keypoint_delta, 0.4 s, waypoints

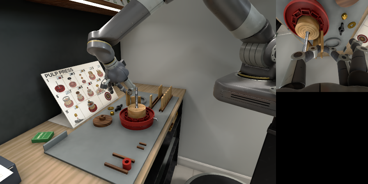R -59 264 720, 31 84 44, -78 -4 62, 3, tips 0 -14 175, 30 95 177, 0 12 178, -30 94 176. Base. Camera 429, -1 35 94, 100 2 0

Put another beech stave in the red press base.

R501514501495502501502502496t500513495i500500500m500479490r500500500 B500500500
